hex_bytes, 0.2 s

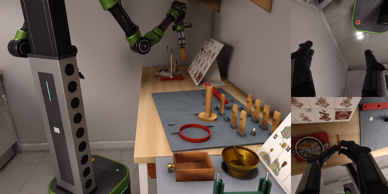R 234 207 1478, 12 97 -22, -1 -22 -98, 3, tips 0 -11 145, 12 9 146, -12 9 147. L -536 454 1536, 15 95 26, -49 30 -82, 126, tips 0 75 145, 12 -74 147, -12 -74 147. Base. Camera 1339, -1 36 93, 100 4 0

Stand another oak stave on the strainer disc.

6D059E7307ED89E605FFF800800800800800800800800800800800800800800800000800800800800800800800800800800800800
